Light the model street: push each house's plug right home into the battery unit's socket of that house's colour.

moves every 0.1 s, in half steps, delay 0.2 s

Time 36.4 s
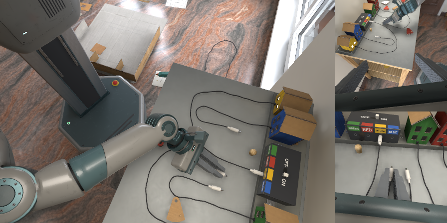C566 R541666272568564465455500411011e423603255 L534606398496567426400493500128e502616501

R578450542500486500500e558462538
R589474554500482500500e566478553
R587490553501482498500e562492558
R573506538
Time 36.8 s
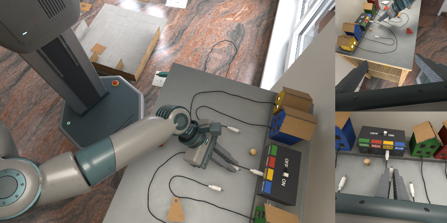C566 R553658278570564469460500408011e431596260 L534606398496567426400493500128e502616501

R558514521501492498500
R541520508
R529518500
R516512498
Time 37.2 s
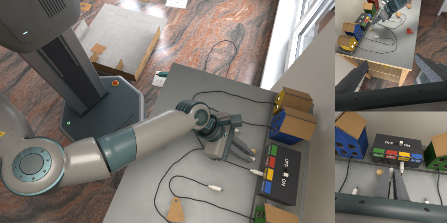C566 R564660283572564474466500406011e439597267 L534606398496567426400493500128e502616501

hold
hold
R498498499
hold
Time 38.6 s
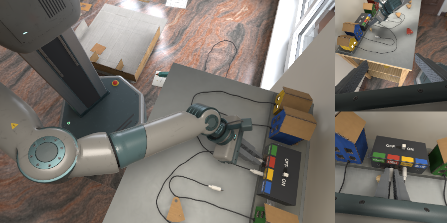C566 R569662281572565474466500406011e442598272 L534606398496567426400493500128e502616501

R517496492
hold
R512496493498500496500
hold
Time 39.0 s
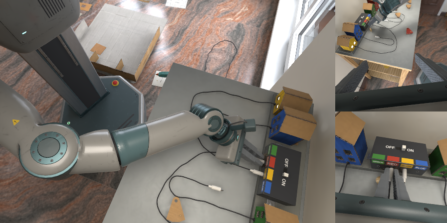C566 R571662281571565474466500406011e443598274 L534606398496567426400494500128e502616501

hold
hold
R502496497
R496496499
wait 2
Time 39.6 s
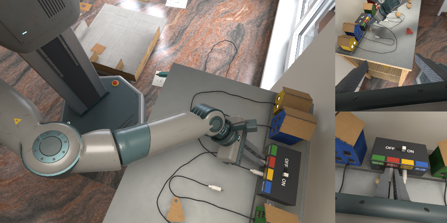C566 R571662281572565474466500406011e443598274 L534606398496567426400493500128e502616501

hold
hold
hold
R497494501500500500517
hold
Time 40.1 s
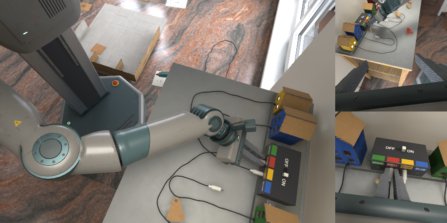C566 R571662281572564474466500406011e443598273 L534606398496567426400493500128e502616501

hold
hold
R494498501
R489490502
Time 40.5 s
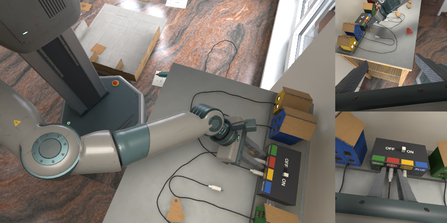C566 R571661281572564474466500406028e443598273 L534606398496567426400493500128e502616501

R478480507
R464466522e483484475
R449462541499502497500e483482472
R438474565
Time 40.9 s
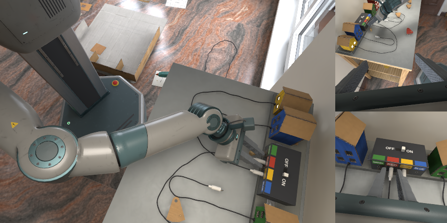C566 R568659282572564474466500406028e441597271 L534606398496567426400493500128e502616501

R433490587
R431502601500504500500
R431508605500504500500e508524517
R434510605498504499500e512522522
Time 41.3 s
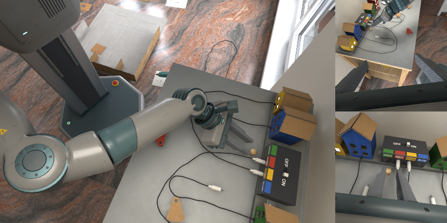C566 R558656294572563473465500406028e439597267 L534606398496567426400493500128e502616501

R436510597e513518523
R448506579
R464504555500502500500
R477502531
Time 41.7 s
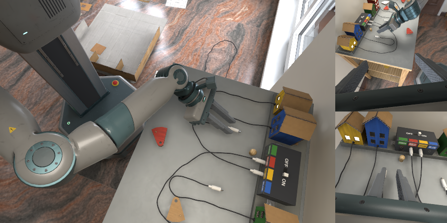C566 R547658312572563471463500407028e440600270 L534606398496567426400493500128e502616501

R488502514
hold
hold
hold
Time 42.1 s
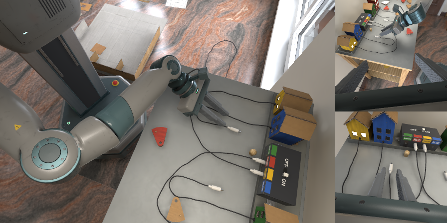C566 R546658314572563471463500407028e441602272 L534606398496567426400493500128e502616501

R504502498
R512510493
R526522486501502498500
R538534482
R541536481500502500500
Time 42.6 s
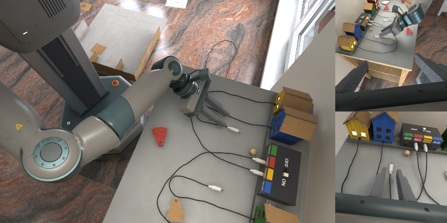C566 R548660313572563471462500407028e441603273 L534606398496567426400493500128e502616501

R535534483500502500500
R526528486
R519524489
R514518493
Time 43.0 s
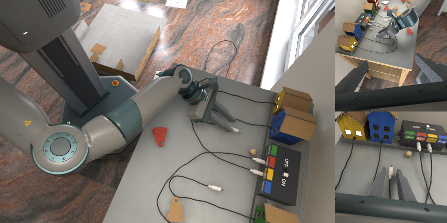C566 R554666311571563470461500408028e443606277 L534606398496567426400493500128e502616501

R511516495
R507510497
hold
hold
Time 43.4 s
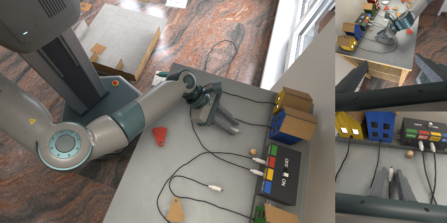C566 R557670310571563470461500408028e443608278 L534606398496567426400493500128e502616501

R498498499500500500472
hold
hold
hold
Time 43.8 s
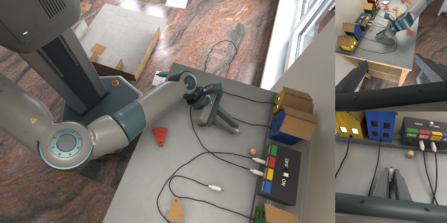C566 R557670309571563470461500408011e443608279 L534606398496567426400493500128e502616501

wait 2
R498486499
R502470497
R505446489e508464491
R508430474e505452482
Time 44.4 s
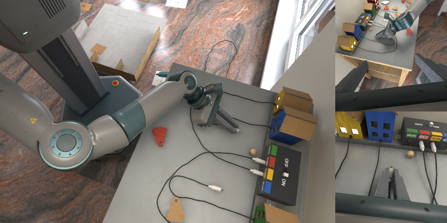C566 R557668309571563470461500408011e444607278 L534606398496567426400493500128e502616501

R506434444e491452466
R500450416500498500500e474460449
R493470395500496500500e460474440
R488484384501494498500e454480436
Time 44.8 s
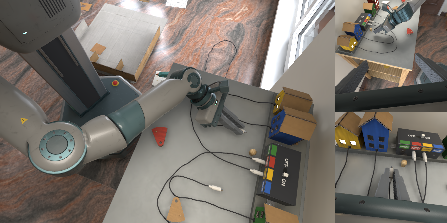C566 R559659302571563470461500408011e442599273 L534606398496567426400493500128e502616501

R485492380
R485498380498496499500
R487500386498496499500
R493502395
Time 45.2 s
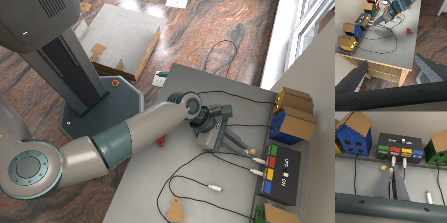C566 R557657280573563472464500407011e434597262 L534606398496567426400493500128e502616501

R501508415
R511514440500498500500e497502498
R517520463e509506511
R519518479e513506516
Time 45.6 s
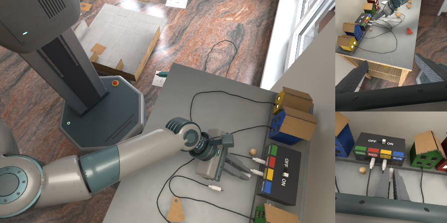C566 R557659267573563473465500406011e430596258 L534606398496567426400493500128e502616501

R512512489e515506514
Re511500509
hold
hold
